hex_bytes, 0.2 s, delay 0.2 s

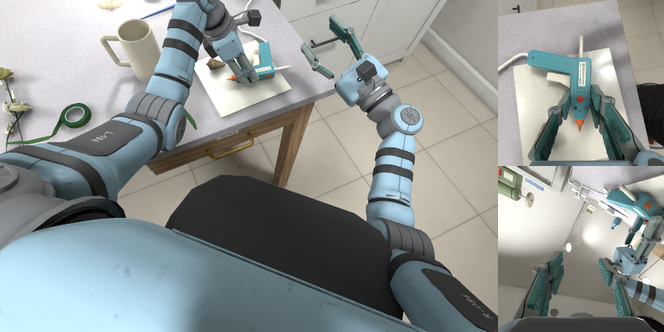R 150 390 474, -58 -16 80, -76 46 -46, 61. L -7 509 503, 37 92 12, 28 1 -96, 32. Camera 1296, 0 90 43, 100 0 0

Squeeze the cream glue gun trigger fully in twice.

8008008008008008007DD7FF7FB8058008008009BD
